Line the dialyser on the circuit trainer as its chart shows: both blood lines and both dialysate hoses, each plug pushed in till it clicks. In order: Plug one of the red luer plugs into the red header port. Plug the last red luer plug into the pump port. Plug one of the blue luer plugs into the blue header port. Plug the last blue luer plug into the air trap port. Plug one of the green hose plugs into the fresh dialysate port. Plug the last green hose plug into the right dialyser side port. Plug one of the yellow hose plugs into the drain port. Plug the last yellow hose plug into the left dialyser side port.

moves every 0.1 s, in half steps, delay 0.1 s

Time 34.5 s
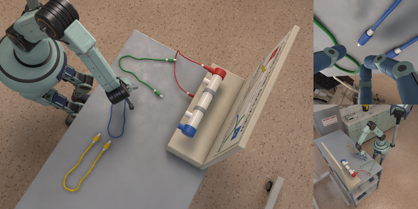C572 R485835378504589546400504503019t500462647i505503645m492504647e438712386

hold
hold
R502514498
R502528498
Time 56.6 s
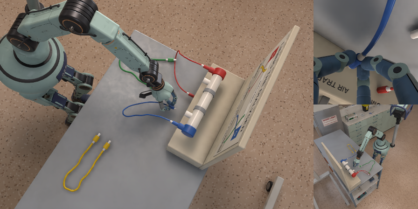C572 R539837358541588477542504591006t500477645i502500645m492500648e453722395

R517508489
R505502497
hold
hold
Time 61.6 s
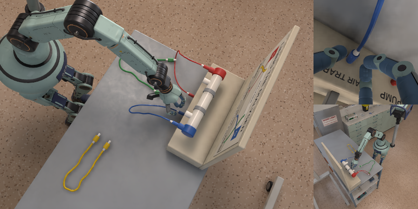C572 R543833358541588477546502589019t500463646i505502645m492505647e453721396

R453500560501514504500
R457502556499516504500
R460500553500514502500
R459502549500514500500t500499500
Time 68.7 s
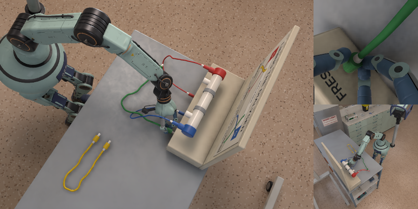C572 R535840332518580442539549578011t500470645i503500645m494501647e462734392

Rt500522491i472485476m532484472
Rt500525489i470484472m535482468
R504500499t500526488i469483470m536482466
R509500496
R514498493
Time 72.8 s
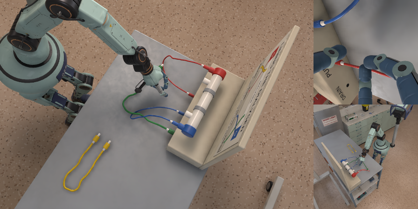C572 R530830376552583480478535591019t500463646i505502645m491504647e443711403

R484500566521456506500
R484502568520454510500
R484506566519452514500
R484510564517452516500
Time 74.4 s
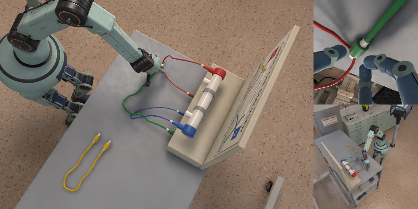C572 R522841406530589534422503562019t500463646i505502645m491504647e449717400

R500524500
R500520500
R500516500
R500510500
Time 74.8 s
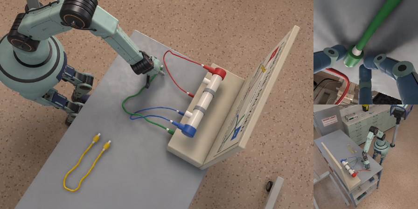C572 R522846406530589534422502563019t500463646i505502645m491504647e452720400

hold
hold
Rt500500501
Rt500501501
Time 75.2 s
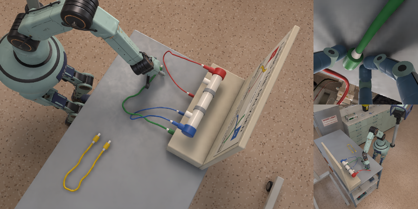C572 R522846406530589534422503563019t500463646i505502644m491504647e453720400

R500498500
R500492500500498500500t500501500
R500488498500494500500
R500490492500486500500t500499500
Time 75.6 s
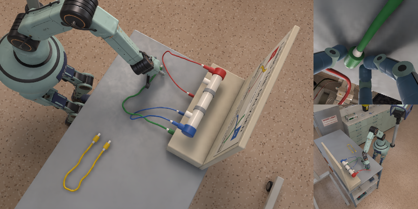C572 R522845406530589534421503562018t500463647i505502644m491504647e453720400

R501498488500482500500
R500508492500488500500t500499500
R500512498
R500508500
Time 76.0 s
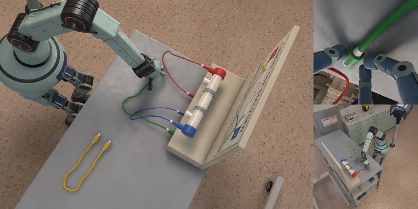C572 R522845405526589537416503554019t500462647i505502644m491504647e453721398

R500504500
hold
R500502500
hold
Rt500500499
Rt500506500i499500502m505498500
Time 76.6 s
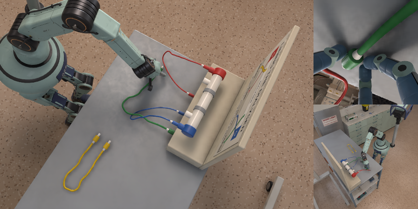C572 R522846405527589536416503554019t500462647i505502644m491504647e454722398

R498502498t500505500
R497502495t500505500m505498499
Rm506498497
Rt500514495i487492490m520490486
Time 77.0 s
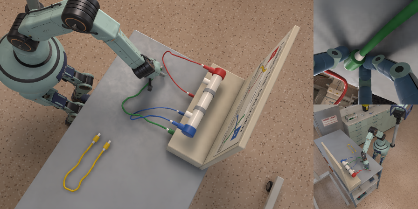C572 R522846404527589536416503554015t500467647i503502646m491503649e454722398

Rt500524490i475486478m532483473
Rt500529487i470483470m536481466
R500502500t500521491i476487479m530485475
Rt500520492i477488481m529486477
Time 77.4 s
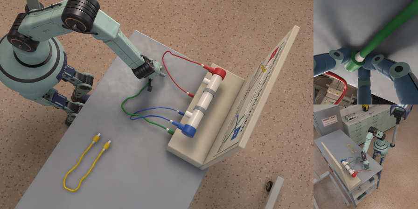C572 R522846404527589536416503554010t500470646i503501645m493501647e454722398

Rt500523490i474486477m531485473
Rt500526488i472484473m534483468
Rt500527487i470484471m536482466
hold
hold
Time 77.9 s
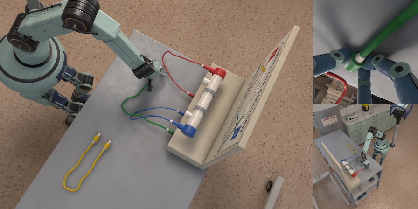C572 R522846404527589536416503554010t500471645i503501644m494501647e454722398

R501482494498500498500
R503460484497504493500
R509448467497516487500t500521491i475486478m531485474
R514448454494530480500t500518493i478488482m528487478
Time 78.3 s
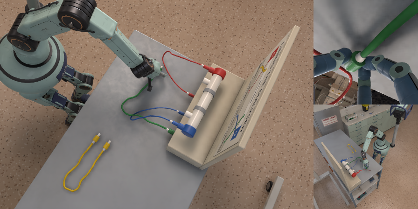C572 R523839400533588533419508558010t500471645i503501645m493501647e449717398

R517454448492538478500
R515462450492542482500
R512470451489544485500t500521491i475486478m531485474
R511472455486544487500t500524489i472485474m533483470
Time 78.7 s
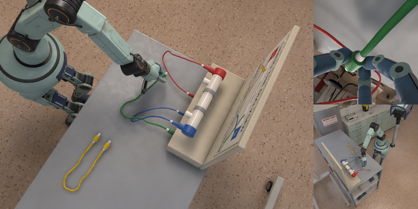C572 R526831390551584517439521577010t500470645i503501645m494501647e443712399

R511474457488542491500t500527487i470483470m536482466
R511476459489540494500
R510476461488538498500
R512476464490538500500
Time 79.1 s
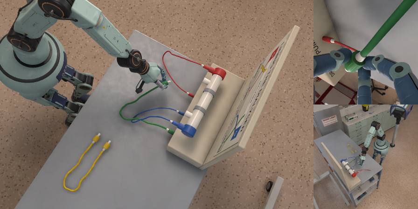C572 R529826380557582493467531589010t500471645i503501644m494501647e439709402

R512476464494536501500i470483471
R511478466497534504500
R512476464501536506500t500523490i473485476m532484471
R512474462507540508500t500519493i477487481m528486477
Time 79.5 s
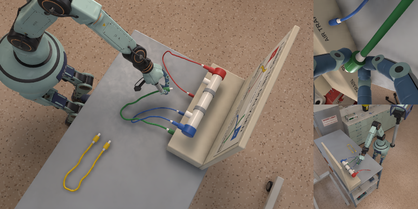C572 R531821371552582475491535593010t500471645i503501645m494501647e438708403

R513472458511542506500
R511470455515542507500t500518493i478488482m528486478
R514470454521542506500
R516470452526538503500
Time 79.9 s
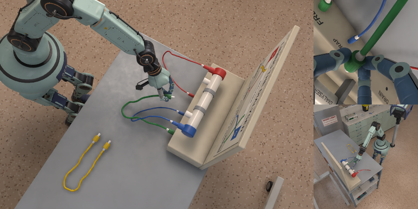C572 R533815362538587469519525595010t500470646i503501645m493501647e440709402

R519470451528534502500t500521491i475487479m530485475
R523470450531530498500t500519493i478488482m528487478
R526476456523520497500t500520492i477488481m529486477
R527486467511510496500
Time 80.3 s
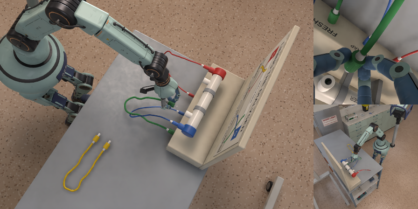C572 R537809352532593480542505591010t500470646i503501645m494501647e444713396

R520494482503504496500t500523490i474486477m531484473
Rt500526488i471484473m534483469
Rt500527487i470483470m536482466
hold
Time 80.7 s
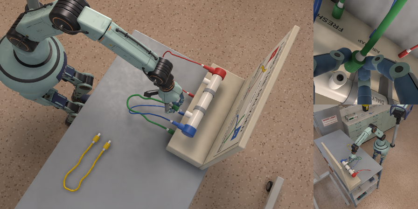C572 R540808348533593482544502590010t500471645i503501645m494501647e446716393

R500498500
hold
R505496497500502500500
R508490493
R510490492500502500500
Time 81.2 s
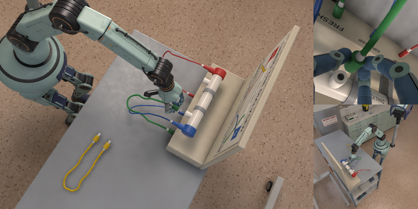C572 R541807348533593482545502589010t500471645i503501644m494501647e447716393

R510492492
R509496494
R507498497
R507500497
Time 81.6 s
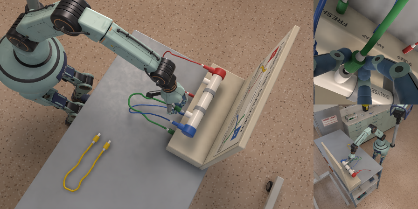C572 R543806347533593482546502589010t500471645i503501644m494501647e448718392

R509500496
R511500494
R509500494
R507500497
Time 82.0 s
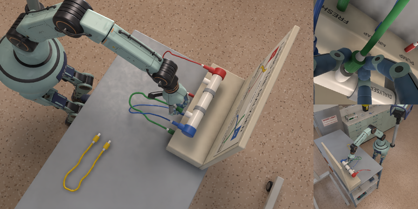C572 R545806346533593482546502589010t500471645i503501644m494501647e449719392

hold
hold
hold
R507498495500500500500
R514498493
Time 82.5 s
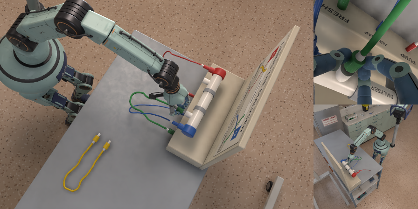C572 R545806345533593482546502589010t500471645i503501644m494501647e450720391

R516500491
R516500491
R518498492
R516500491
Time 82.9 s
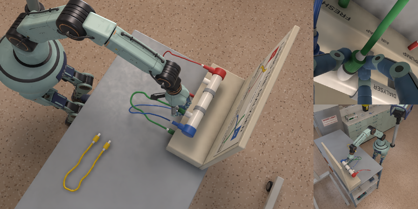C572 R547806344532593482546502589010t500471645i504501645m494501647e451722390

R514500493
hold
R509500496
R504500499
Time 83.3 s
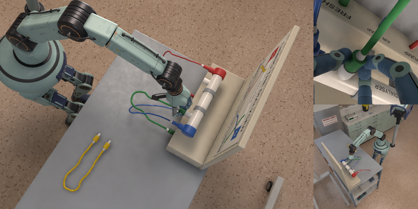C572 R548806344532593482547501588010t500471645i504501645m495501647e452723390

R502500498
hold
hold
Rt500506497i484492488m520491485
Rt500492500i500501499m498503500
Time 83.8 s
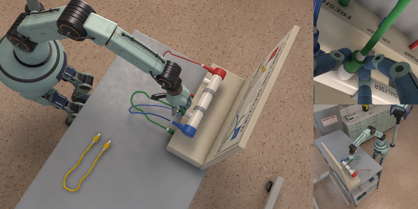C572 R548806344532593482546501589010t500471645i504501645m495501647e452722390

Rt500490500
Rt500490501
Rt500497501
Rt500503500i498499499
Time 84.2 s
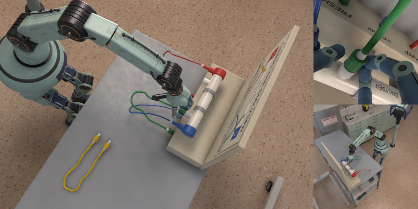C572 R548806344533593482546502589021t500460646i505503645m491504647e452722390

Rt500505500i497498499
Ri496498498
Rt500501500i498499499
Rt500499500i499499499m502500499
hold
Rt500499501
R498498502
R487484505
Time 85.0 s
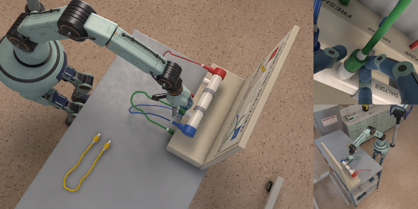C572 R548806344533593482546502589019t500463646i505503645m491504647e452722390

R469470510498500500500
R441468508489496502500
R420474503480492506500
R415488498470484506500i499500500
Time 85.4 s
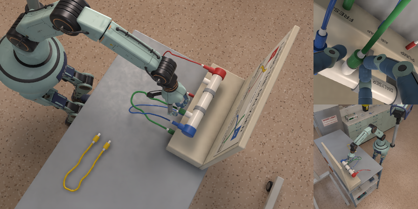C572 R539800345532592477544507590019t500463647i505502644m491504647e442712395

R422502494462476504500
R426510491462468504500
R431514489464466505500
R430518485469464504500
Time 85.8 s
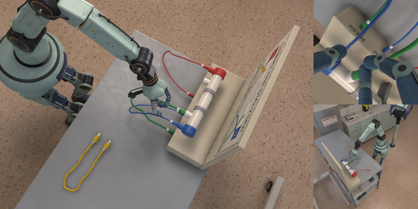C572 R521800343536584460525532591019t500463647i505502645m491504647e429703401

R432520486475462503500
R434522482479462502500
R436522482483464503500
R439522481489468504500
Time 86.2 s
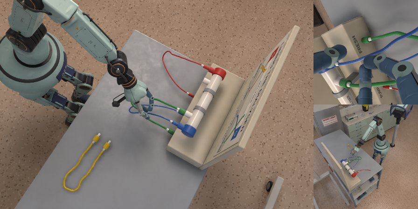C572 R509804340546578457502548588019t500463647i505502645m491504647e422700402

R441522481493470503500
R439524479499468504500
R436528476503468505500
R430532475507466508500
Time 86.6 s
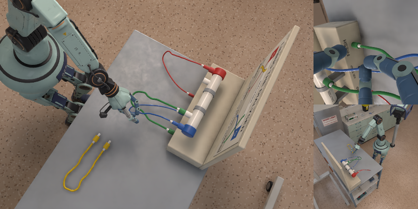C572 R496808336555576465480553583019t500463647i505502645m491504647e417698400

R430532473509466508500
R429532471514466511500
R429534469518464512500
R431536469519464514500
